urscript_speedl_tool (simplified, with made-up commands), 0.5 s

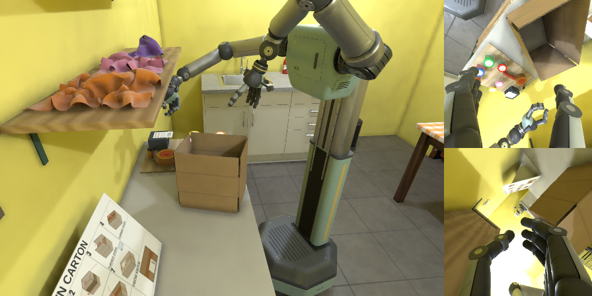R -258 420 1097, 4 23 -97, 64 74 20, 11, tips 0 -15 145, 23 14 147, 0 14 147, -23 14 147. L 83 370 1027, -41 91 4, -65 -26 -72, 126, tips 0 75 145, 23 -74 147, 0 -74 147, -23 -74 146. Base. Camera 786, 0 50 87, 100 1 0

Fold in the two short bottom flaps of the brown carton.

right: speedl(in_tool([0.019, 0.049, 0.177, -0.06, 0.35, -0.94]), a=5)
right: rq_move(231)
right: set_thumb([0.000, 0.000, 0.000])
right: set_index([0.000, 0.000, 0.000])
right: set_middle([0.000, 0.000, 0.000])
right: set_ring([0.000, 0.000, 0.000])
left: speedl(in_tool([0.151, 0.138, 0.101, -0.08, -0.02, 1.03]), a=5)
left: rq_move(0)
left: set_thumb([0.000, 0.000, 0.000])
left: set_index([0.000, 0.000, 0.000])
left: set_middle([0.000, 0.000, 0.000])
left: set_ring([0.000, 0.000, 0.000])
set_base([0.000, 0.000, 0.000])
